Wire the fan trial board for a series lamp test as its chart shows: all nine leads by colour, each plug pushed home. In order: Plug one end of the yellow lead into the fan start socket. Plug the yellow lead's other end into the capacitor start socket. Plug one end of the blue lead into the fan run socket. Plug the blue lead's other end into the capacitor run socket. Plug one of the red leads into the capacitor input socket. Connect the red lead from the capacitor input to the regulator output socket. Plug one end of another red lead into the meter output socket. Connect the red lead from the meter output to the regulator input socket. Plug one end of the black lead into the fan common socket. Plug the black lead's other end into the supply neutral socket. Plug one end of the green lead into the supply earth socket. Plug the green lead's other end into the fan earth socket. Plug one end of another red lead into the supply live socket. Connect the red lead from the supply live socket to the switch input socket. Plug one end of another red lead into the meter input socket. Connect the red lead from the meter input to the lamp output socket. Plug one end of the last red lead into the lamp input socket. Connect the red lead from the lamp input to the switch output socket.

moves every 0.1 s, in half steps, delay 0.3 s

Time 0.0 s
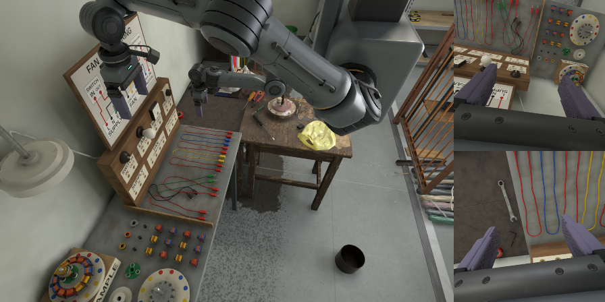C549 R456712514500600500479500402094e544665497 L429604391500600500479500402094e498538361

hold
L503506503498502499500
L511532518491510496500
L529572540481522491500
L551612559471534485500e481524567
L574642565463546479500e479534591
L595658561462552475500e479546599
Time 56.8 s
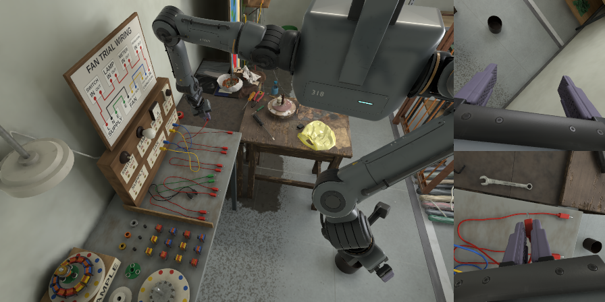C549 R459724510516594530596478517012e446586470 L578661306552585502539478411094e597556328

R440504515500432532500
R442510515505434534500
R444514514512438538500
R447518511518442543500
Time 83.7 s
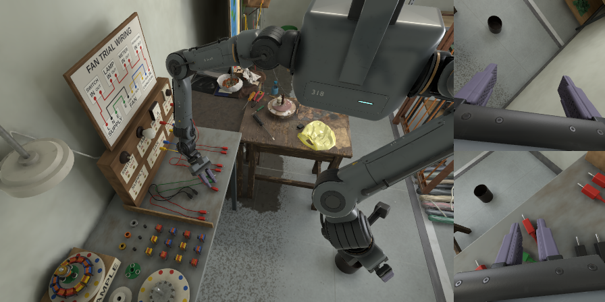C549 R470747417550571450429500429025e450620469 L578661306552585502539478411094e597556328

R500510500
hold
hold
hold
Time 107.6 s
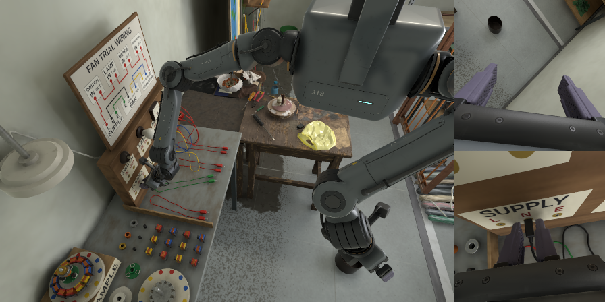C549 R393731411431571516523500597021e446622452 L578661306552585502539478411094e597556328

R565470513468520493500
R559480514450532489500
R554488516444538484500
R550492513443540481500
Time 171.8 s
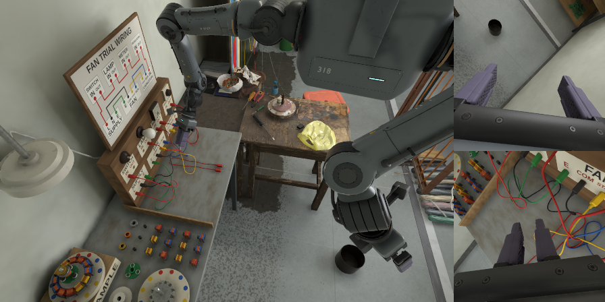C549 R434711450469577445433524570021e448585475 L578641306552585502539478411094e597537328

R547534502508428504500
R546534504505428503500
R546534504503430503500
R545534502499430503500e500526479
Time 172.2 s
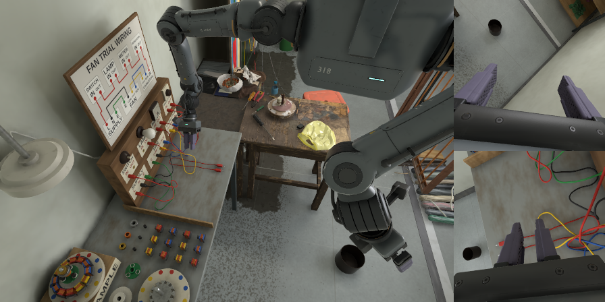C549 R445719450497582443405515528021e448587474 L578641306552585502539478411094e597537328

R543536503496428499500
R540536500493428498500
R539534504492430496500
R535532503488430495500
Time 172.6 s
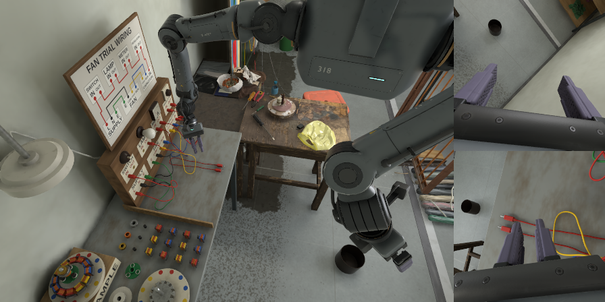C549 R455726450525583450404513475021e448593472 L578641306552585502539478411094e597536328

R530532503485430492500
R528530503482432489500
R524530503479440486500
R520530502481448485500
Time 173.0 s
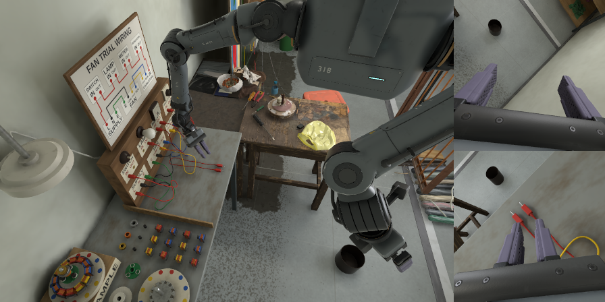C549 R463734451551578464432511428021e449602465 L578641306552585502539478411094e597536327

R518530503484462488500
R513528500489476491500
R509518503494488496500
hold
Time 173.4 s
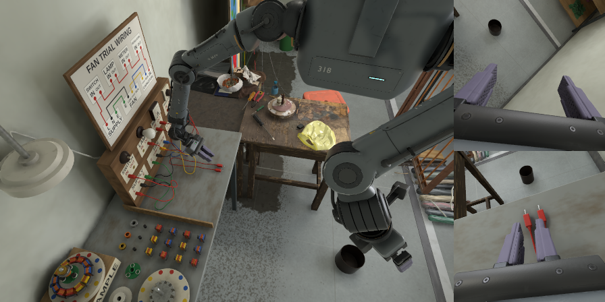C549 R468740451571567479469503405021e454616456 L578641306552585502539478411094e597536327

hold
hold
R518512498500498500500
R535524497500496500500
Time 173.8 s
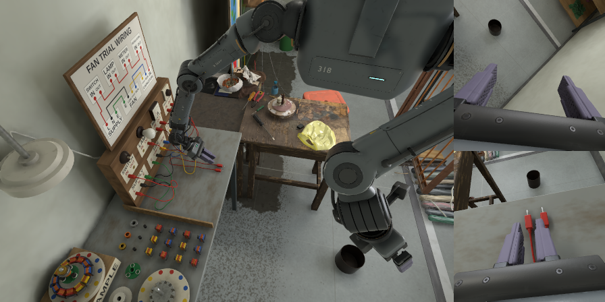C549 R469743452574564482477500403021e459624455 L578641306552585502539478411094e597536327

R538530494500496500500
R524530496
R511524496
R506518498500500500479
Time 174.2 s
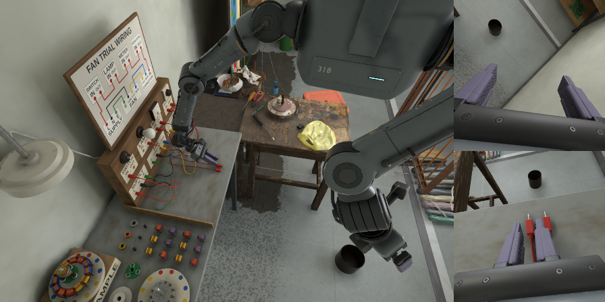C549 R474747451575564484479500402021e460626454 L578641306552585502539478411094e597536327

R500510500
hold
hold
hold
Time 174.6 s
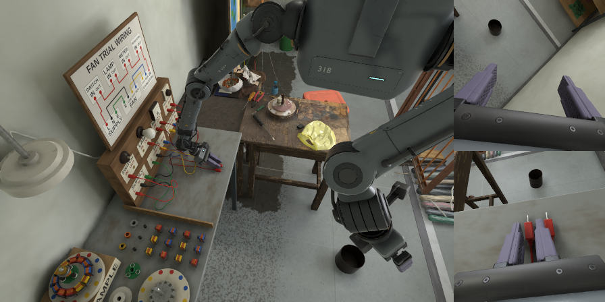C549 R477751450575564484479500402021e465632453 L578641306552585502539478411094e597536327

hold
R499496498
R497480497502502499500
R492464494506504500500
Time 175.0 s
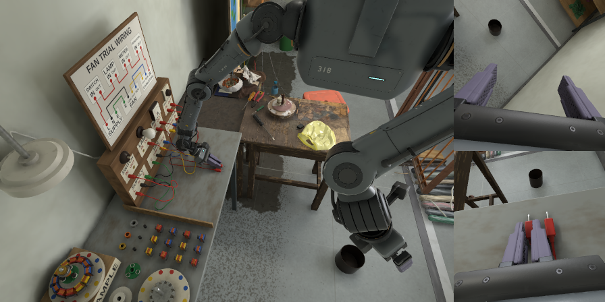C549 R477752451575564484479500402012e466633454 L578641306552585502539478411094e597536327

R486458490520516504500
R483462487537530505500
R483468487549538507500
R481474487554542510500e460432498
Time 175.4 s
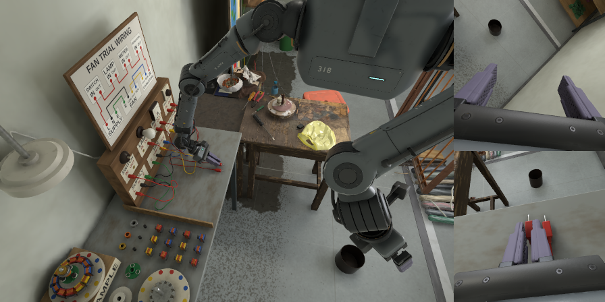C549 R476746450574566485476504403012e460627452 L578641306552585502539478411094e597536327

R477478487556544511500e470442512
R475478487556544511500e480452517
R472476484555544514500
R467476483556544516500
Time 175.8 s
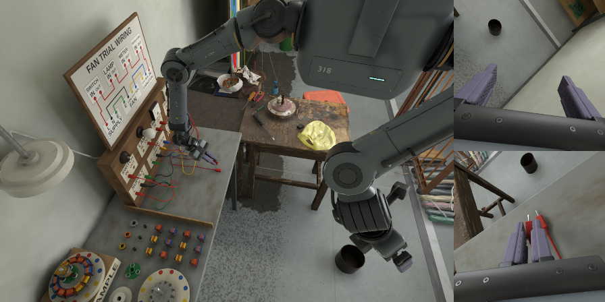C549 R471740447565575489448534422012e449610450 L578641306552585502539478411094e597536328

R463476483555544520500
R461476483552542523500
R457474484550542526500
R453472484551542528500
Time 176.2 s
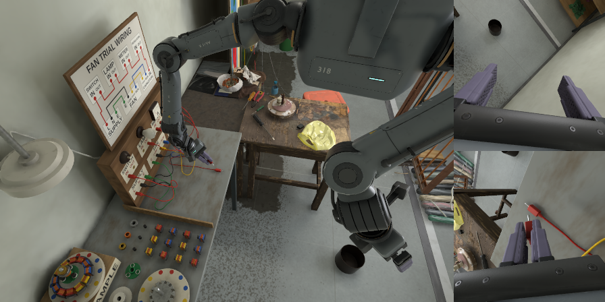C549 R465735443554584503422552464012e445601452 L578641306552585502539478411094e597537328

R450472483548542533500
R448472483545540536500
R447470486544538538500
R443468485541538543500
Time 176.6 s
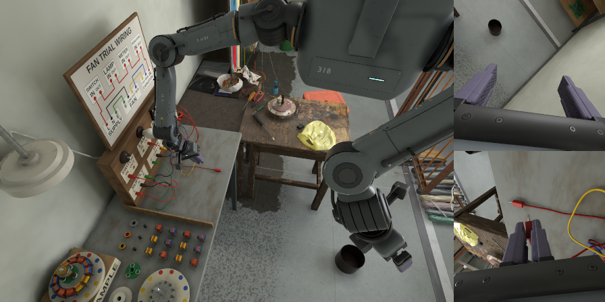C549 R455729440540589521408539510012e444596450 L578641306552585502539478411094e597537328

R441468486539536548500
R441468488536534552500
R441466488531532555500e502502453
R440466490525530559500e503502451
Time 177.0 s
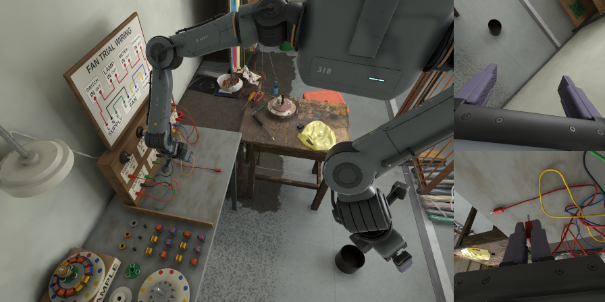C549 R443722437521589540411501545012e443596444 L578641306552585502539478411094e597537328

R438468491522526562500e506504454
R443468493517524566500e507510456
R446470494511520568500e509512461
R448472496508516569500e511516463
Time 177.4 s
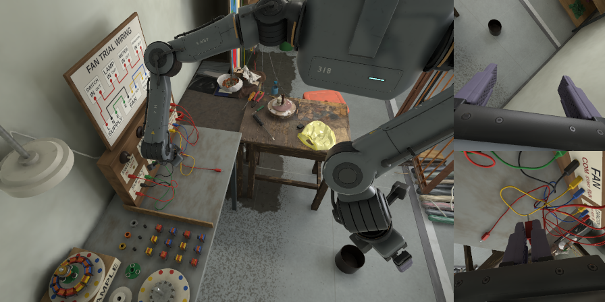C549 R429714434496582557433456560012e443596435 L578641306552585502539478411094e597536328

R451474499502512571500e512520467
R456478500496510573500e515524468
R458482501492506568500e516524472
R462486500491500557500e517522467
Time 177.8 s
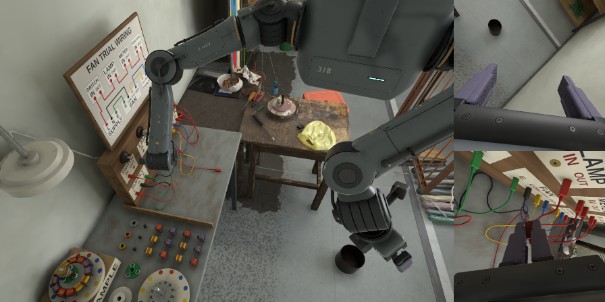C549 R417707433466568565474427563012e445598426 L578641306552585502539478411094e597536328

R463494503492498540500e514518472
R466500505493498525500
R478502505497500511500
hold
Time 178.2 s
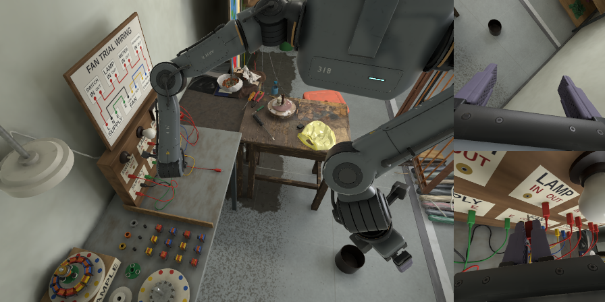C549 R409703433440549563511427568012e448603420 L578641306552585502539478411094e597536328

hold
hold
R493500504
R487498504
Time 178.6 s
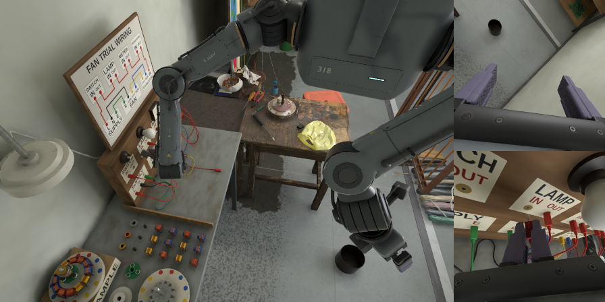C549 R405704434436546562516429569012e450605418 L578641306552585502539478411094e597536328

R483498506
R482500504
R480500504
R477498506
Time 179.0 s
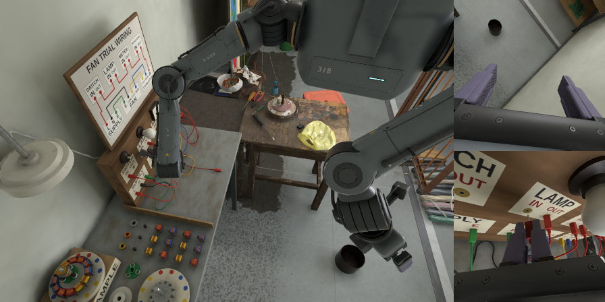C549 R403703434436546562516429569012e449605418 L578641306552585502539478411094e597536328

R472498503
R470496504
R473496502499498503500
hold
